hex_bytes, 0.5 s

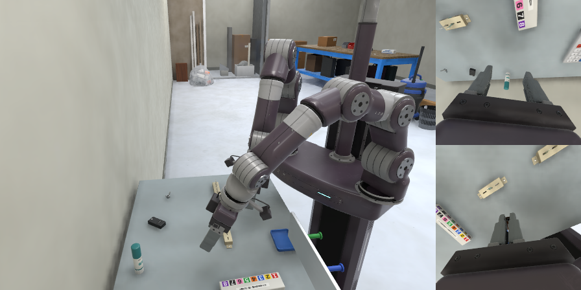R 102 550 763, -10 99 1, 20 1 98, 9. L -21 503 563, -41 90 11, -25 1 -97, 66. Base. Camera 1467, 0 41 91, 100 1 0

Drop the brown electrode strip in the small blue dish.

3346CF96C7FA6F06CDEDF8038037FF8008008004C7800800800
